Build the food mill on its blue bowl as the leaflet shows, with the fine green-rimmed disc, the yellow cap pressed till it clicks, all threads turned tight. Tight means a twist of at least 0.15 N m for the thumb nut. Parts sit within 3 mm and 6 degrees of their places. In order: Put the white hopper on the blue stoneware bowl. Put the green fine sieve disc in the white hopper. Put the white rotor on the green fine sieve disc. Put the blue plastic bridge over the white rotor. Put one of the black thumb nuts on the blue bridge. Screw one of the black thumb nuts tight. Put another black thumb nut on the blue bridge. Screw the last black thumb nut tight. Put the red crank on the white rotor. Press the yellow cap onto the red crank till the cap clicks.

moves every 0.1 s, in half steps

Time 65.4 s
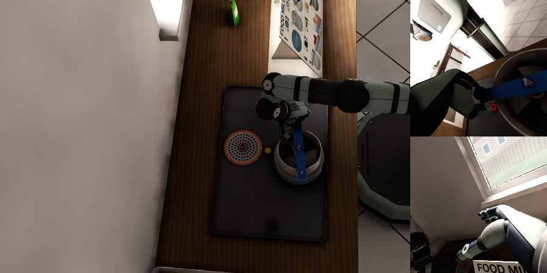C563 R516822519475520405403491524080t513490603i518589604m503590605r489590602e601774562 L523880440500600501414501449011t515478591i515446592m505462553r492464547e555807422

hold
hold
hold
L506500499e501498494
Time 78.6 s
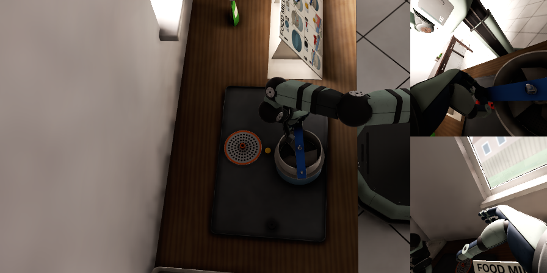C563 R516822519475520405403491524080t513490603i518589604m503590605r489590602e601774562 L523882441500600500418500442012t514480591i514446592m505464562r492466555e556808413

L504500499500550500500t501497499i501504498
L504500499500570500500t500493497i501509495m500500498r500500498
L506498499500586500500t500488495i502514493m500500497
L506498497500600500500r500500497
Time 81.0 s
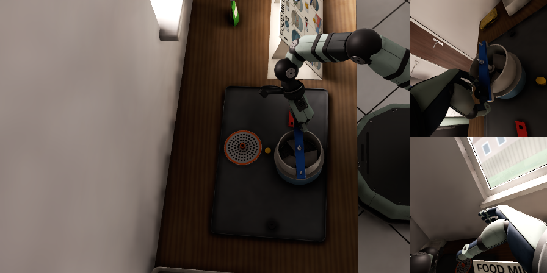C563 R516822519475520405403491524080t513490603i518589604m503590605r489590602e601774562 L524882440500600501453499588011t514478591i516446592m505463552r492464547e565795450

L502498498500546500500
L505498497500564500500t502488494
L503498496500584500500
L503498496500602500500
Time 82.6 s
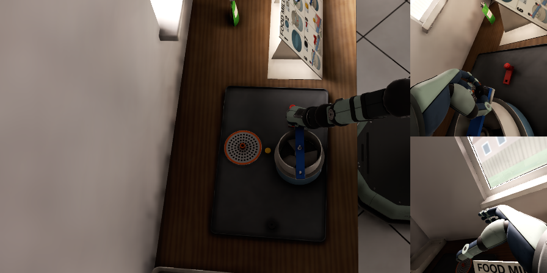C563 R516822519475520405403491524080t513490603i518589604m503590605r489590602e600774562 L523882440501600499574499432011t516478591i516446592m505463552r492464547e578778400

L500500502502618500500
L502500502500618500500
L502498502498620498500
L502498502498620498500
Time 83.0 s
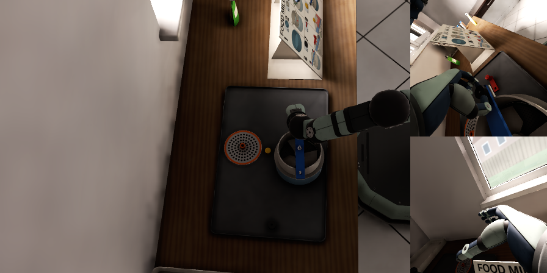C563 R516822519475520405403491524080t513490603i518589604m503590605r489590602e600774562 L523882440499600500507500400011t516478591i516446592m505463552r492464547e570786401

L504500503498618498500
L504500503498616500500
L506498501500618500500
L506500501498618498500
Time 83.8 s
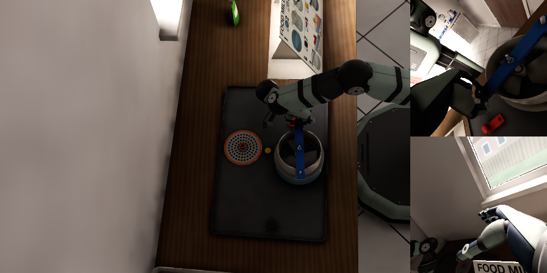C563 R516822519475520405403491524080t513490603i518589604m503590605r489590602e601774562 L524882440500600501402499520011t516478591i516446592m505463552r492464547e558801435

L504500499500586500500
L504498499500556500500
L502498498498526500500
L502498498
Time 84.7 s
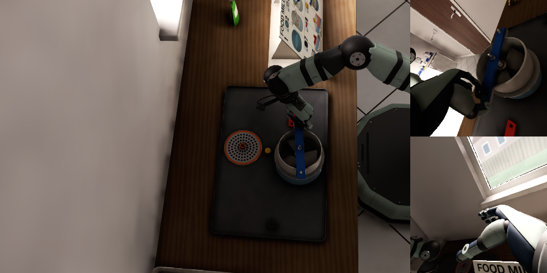C563 R516822519475520405403491524080t513490603i518589604m503590605r489590602e600774562 L524882440500600500420500560011t516478591i516446592m505463552r492464547e561803452

L502496498500494500500t500501500i500499500
L504494499500490500500
L504492499500474502500t499502499i500499499
L502488498500454502500
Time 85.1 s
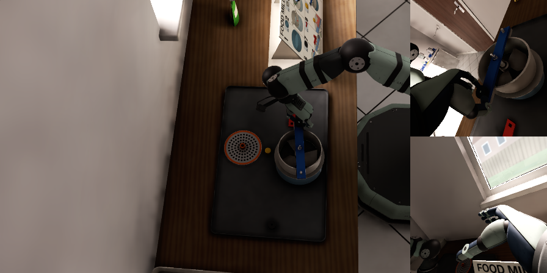C563 R516822519475520405403491524080t513490603i518589604m503590605r489590602e600774562 L524881441500600500415500552013t516479591i516444593m505463552r492464547e560802447

L502486498500430500500t499505500i500495499
L502490498500412500500t499508501i499490499m500501505r500501504
L500494498500400500500t499507500i498491499m500500506r500502505
L500496500502390502500t499503500i498495500m500499506r500502506
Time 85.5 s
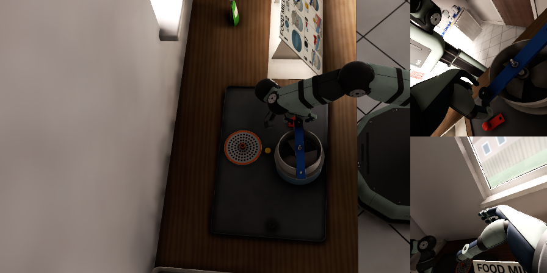C563 R516822519475520405403491524080t513490603i518589604m503590605r489590602e600774562 L524879441500600499400500493024t514486591i515436592m505463556r492465550e558799427

L502498500502386502500i498499500m500500505r500501505
L502498500500386500500m500501504
L500498498500386500500r500500502
L500498498500386502500m500500502e542460431
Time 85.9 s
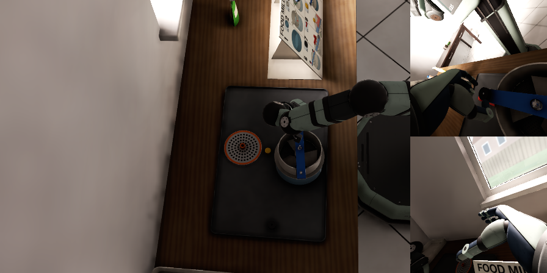C563 R516822519475520405403491524080t513490603i518589604m503590605r489590602e601774562 L523879441500600499440499420025t514486591i513435592m505464561r492467554e563792410

L501498496500386502500r500500501
L501498496502384502500
L501498496502386502500
L501498496500386502500
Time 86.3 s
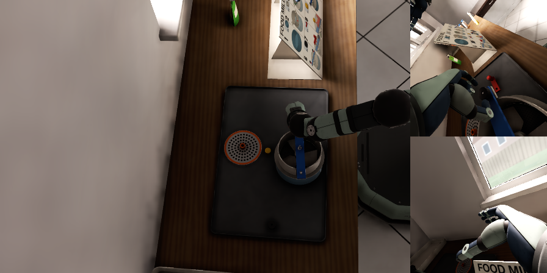C563 R516822519475520405403491524080t513490603i518589604m503590605r489590602e601774562 L523879440501600500520500402025t514486591i513435592m505463562r492467555e574783398

L500498498500384502500
L500498498500384502500
L502498498500386502500
L502500498500390502500e496480558
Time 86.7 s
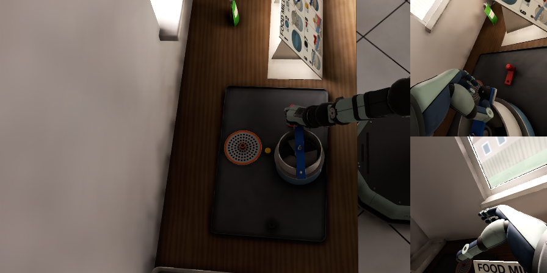C563 R516822519475520405403491524080t513490603i518589604m503590605r489590602e600774562 L523879440501600500587499450025t514486591i513435592m505463562r492467555e580775404

L502498500500396502500e482496554
L500498500500402502500
L500498500500400502500
L502500502500396500500
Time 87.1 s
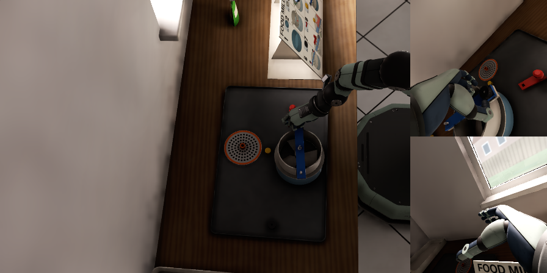C563 R515822519475520405403491524080t513490603i518589604m503590605r489590602e600774562 L524879439501600500597499522025t514486591i513435592m505463562r492467555e577773421

L504498503500390500500
L502500500498384502500e474538589
L502500500498384502500
L502502500500384500500
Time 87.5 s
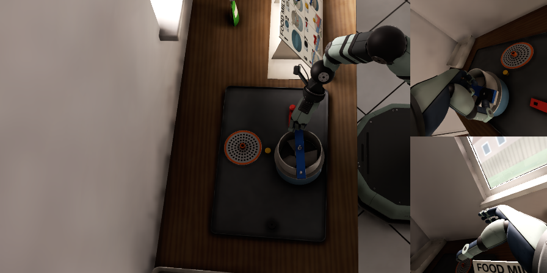C563 R516822519475520405403491524080t513490603i518589604m503590605r489590602e600774562 L524879439500600500549500587025t514486591i513435592m505463562r492467555e573779440

L502500500500384500500
L504500503500386502500
L506500503500384502500e470570542
L504500501502384500500e476570543
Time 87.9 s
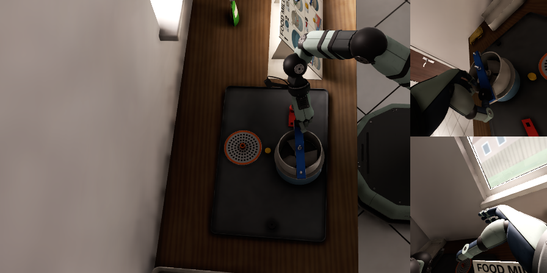C563 R516822519475520405403491524080t513490603i518589604m503590605r489590602e600774562 L524879440500600500465500594025t514486591i513435592m505463562r492467555e566792449

L502500500502396500500
L502500500500416500500e484550514
L504500501500440500500
L506498499500470500500
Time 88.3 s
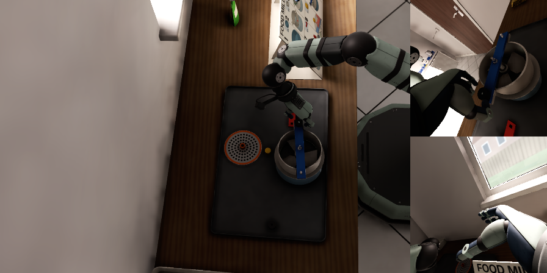C563 R515822519475520405403491524080t513490603i518589604m503590605r489590602e601774562 L524879441500600500416500555025t514486591i513435592m505463562r492467555e562802453

hold
hold
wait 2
L503500496
hold
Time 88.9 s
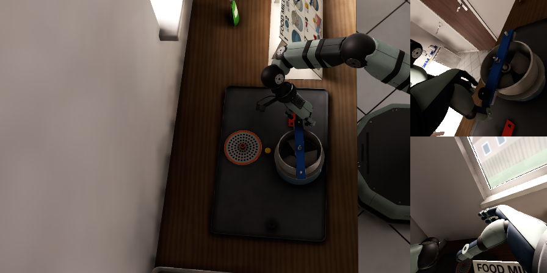C563 R516822519475520405403491524080t513490603i518589604m503590605r489590602e601774562 L524879441500600500414500551025t514486591i513435592m505463562r492467555e562802452

L503498496
L503498496
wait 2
L504508499t500497500i500503500
L504514499t500495500i500505500
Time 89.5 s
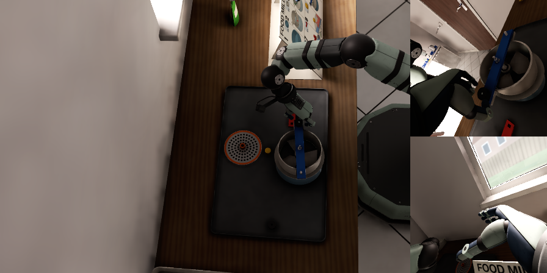C563 R516822519475520405403491524080t513490603i518589604m503590605r489590602e601774562 L524880440500600500414500552023t514485591i513436592m505463562r492467555e562803452

L504516499
L504512499i501505500
Li501505500
Li500505500
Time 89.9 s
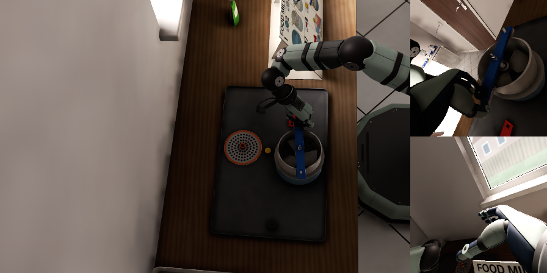C563 R516822519475520405403491524080t513490603i518589604m503590605r489590602e601774562 L524882441500600500414500551016t514481591i514442592m505463562r492467555e561804451

L502500498500502500500t500498499i500505500
L502500498500508500500t500497499i500505500
L502500498500526500500t501496500i500501500
L504500499502546500500t501496500
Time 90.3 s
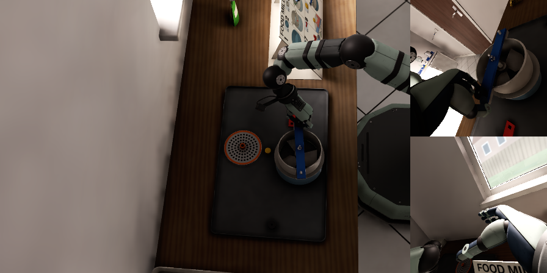C563 R516822519475520405403491524080t513490603i518589604m503590605r489590602e601774562 L524882441500600500422500563012t514479591i514445592m505463562r492467555e562803452

L505500497502566500500t500498499i501504498
L503500494500582500500t500492497i502511495m500500498r500500498
L503498494498598500500t500486494i503516492m500500497e536442505
L503498494500608500500t501484493i503516491r500500497
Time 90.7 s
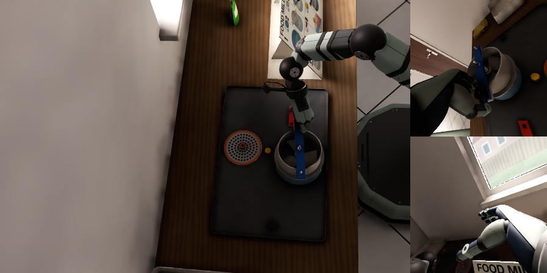C563 R516822519475520405403491524080t513490603i518589604m503590605r489590602e601774562 L524882440500600500475500597011t514478591i515446592m506463560r492466554e567793452

L503498496500612498500t501483492i503517491m500500497
L501500496500614498500i503517491m500500497r500500498
L499500496500612500500r500500498
L501500496502614500500t502483492m500500497r500500498
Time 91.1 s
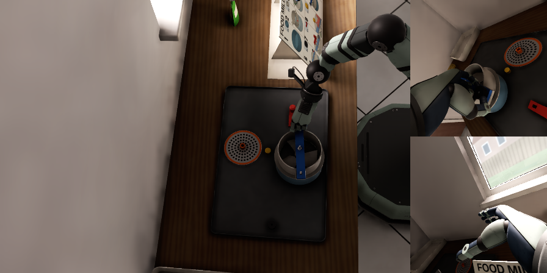C563 R516822519475519405403491524080t513490603i518589604m503590605r489590602e600774562 L524882440500600500556500583010t514478591i516446592m506463557r492466551e575780449

L501500496502614498500
L501500496500610498500m500500497r500500498
L501500496500606500500
L501500496502596500500e498488401
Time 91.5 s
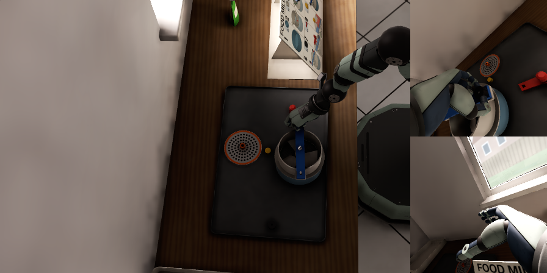C563 R516822519475520405403491524080t513490603i518589604m503590605r489590602e600774562 L524882440501600500598499517011t514478591i516446592m506463554r492466549e578773434

L498500498502596500500t502483491m500499498r500499498
L498500498500594500500
L498500498500598500500
L498500500500604500500
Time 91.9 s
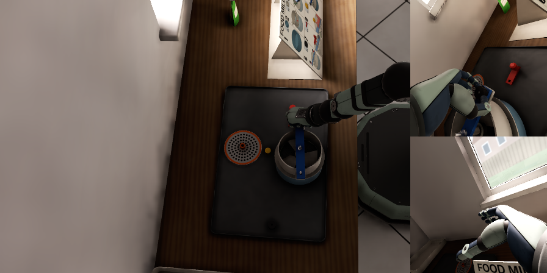C563 R516822519475520405403491524080t513490603i518589604m503590605r489590602e600774562 L524882440501600500586499449011t515478591i516446592m506462553r492465548e578774411

L498500500500610500500r500499499
L498500500500614500500
L500500500500616498500
L502500502500614498500
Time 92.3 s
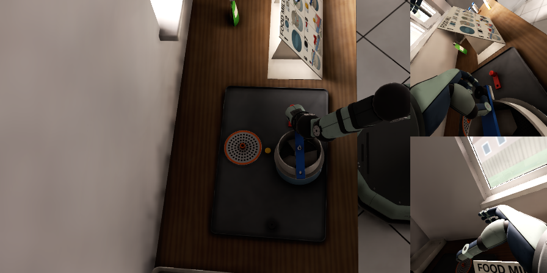C563 R516822519475520405403491524080t513490603i518589604m503590605r489590602e600774562 L523882440500600500519500402011t515478591i516446592m506462552r492465547e573782402

L502500502498610500500
L502500500498592500500
L502500500498570498500
L502500500498536498500
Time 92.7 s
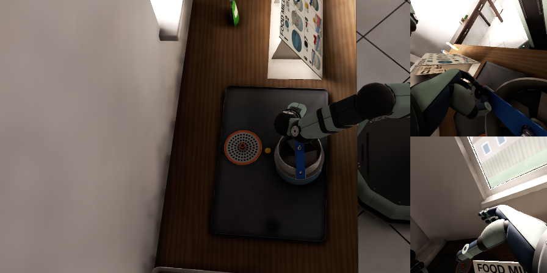C563 R515822519475520405403491524080t513490603i518589604m503590605r489590602e600774562 L523882440500600500461500408011t516478591i516446592m506462552r492465547e565790408

hold
L502500500500502500500
hold
hold
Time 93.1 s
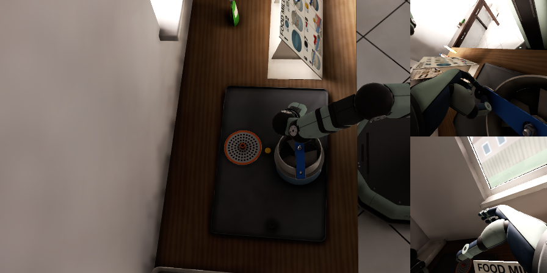C563 R516822519475520405403491524080t513490603i518589604m503590605r489590602e601774562 L523882440500600500459500409011t516478591i516446592m506462552r492465547e564791408

L504500501498524500500
L504500501498548500500
L504500503500558500500
L502500500500558500500
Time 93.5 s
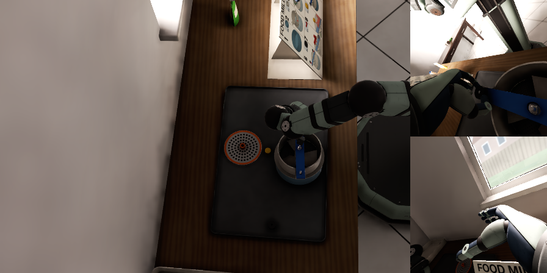C563 R516822519475520405403491524080t513490603i518589604m503590605r489590602e600774562 L524882441500600500432500427011t516478591i515446592m506462552r492465547e561795412

L502502500500558500500
L504502501500554500500
L504500501500534500500
L502500500498514500500
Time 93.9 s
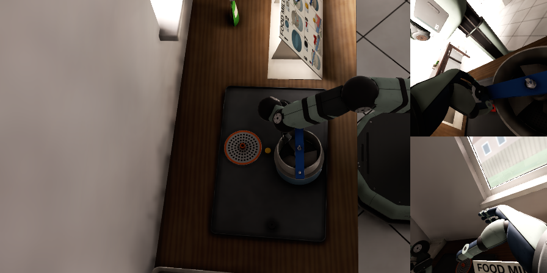C563 R516822519475520405403491524080t513490603i518589604m503590605r489590602e600774562 L524882441499600500413500451011t518478591i515446592m506462552r492465547e558799418

hold
hold
L502500500500518500500
L502500500500536500500t497483491r499499500
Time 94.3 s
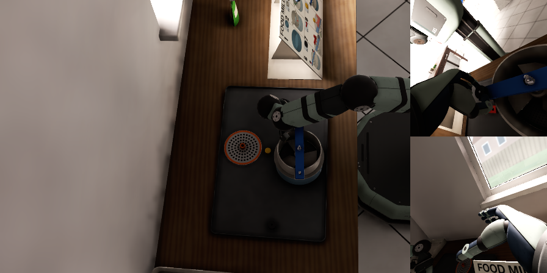C563 R516822519475520405403491524080t513490603i518589604m503590605r489590602e601774562 L524882441499600500409499459011t519478591i515446592m506462552r492465547e558799419

L502502500500544500500
L502502500500542500500
L502500500500526500500
Lt495483490
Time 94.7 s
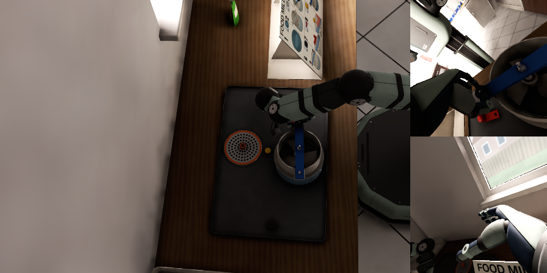C563 R516822519475520405403491524080t513490603i518589604m503590605r489590602e600774562 L524882441500600500402499481011t520478591i515446592m506462552r491464547e557801424

L502500498500504500500
hold
L502500500500506500500
L502500500500526500500t494483491
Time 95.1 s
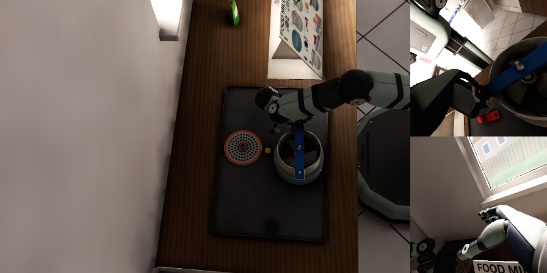C563 R516822519475520405403491524080t513490603i518589604m503590605r489590602e600774562 L524882441500600500401500483011t520477591i515446593m506462552r491464547e557802425

L502500500500544500500
L502500500500534500500
hold
Lt493484490i503518489
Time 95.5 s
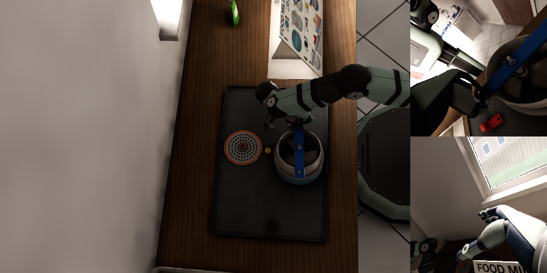C563 R516822519475520405403491524080t513490603i518589604m503590605r489590602e600774562 L524882440500600500400500503010t520477591i515446593m506462552r491464547e556803429

hold
hold
L502500502
L502500502500504500500
L502500502500520500500
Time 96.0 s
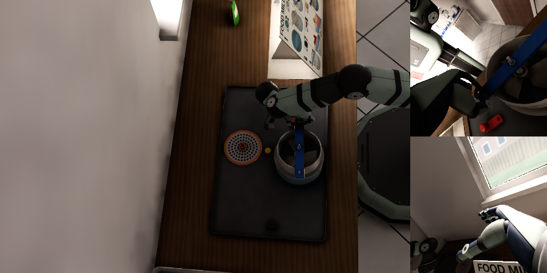C563 R516822519475520405403491524080t513490603i518589604m503590605r489590602e600774562 L524882440500600500400500504010t519477591i515445593m506462552r491464547e556803429

L502500502500534500500
L502500502500526500500t492484491
hold
hold
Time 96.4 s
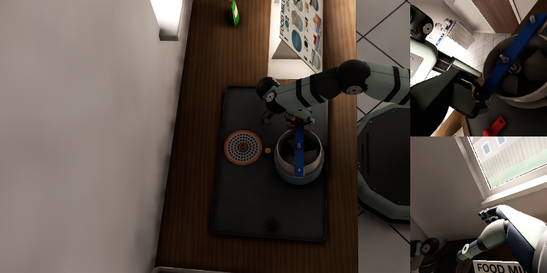C563 R516822519475520405403491524080t513490603i518589604m503590605r489590602e600774562 L524882440500600500402500519010t518477591i516445593m506462552r491464547e557803433

hold
Lt497492496i501510495
Lt501500500i500501500
Lt500501500i500499500
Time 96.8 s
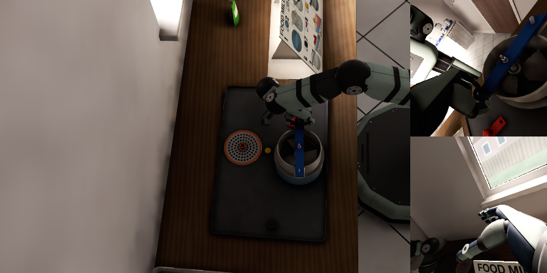C563 R516822519475520405403491524080t513490603i518589604m503590605r489590602e601774562 L524882440500600500402500519010t519477591i515445593m506462552r491464547e557803433

hold
Lt499502500i500499500
L504496501t499502500i500499500
L502482498500494502500t499506501i500495499
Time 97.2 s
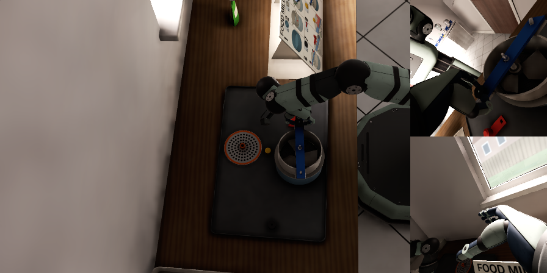C563 R516822519475520405403491524080t513490603i518589604m503590605r489590602e601774562 L524882441500600500402500520013t519479591i515443593m506462552r491464547e557803433

L501466494500484502500t497508501i499491498m500501504r500501504
L497458479500470500500t496506500i498493498m500502506
L491460464500456500500t496502499i498497499m500501507r501501504
L485472447500444500500m500500505r501501504
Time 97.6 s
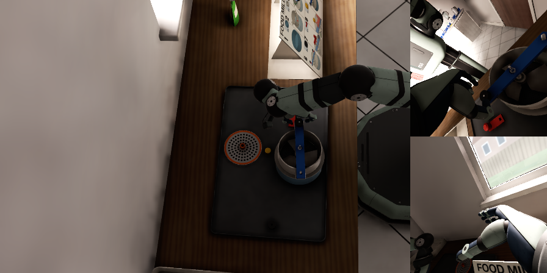C563 R516822519475520405403491524080t513490603i518589604m503590605r489590602e601774562 L523875437500600499400500499023t515486591i514435591m506464558r491465550e558799424

L480484437500436500500i500501500m500499504r500501504
L477492430500432500500i500501500r500501504
L476496428500432500500
L478498428500432502500m500500501
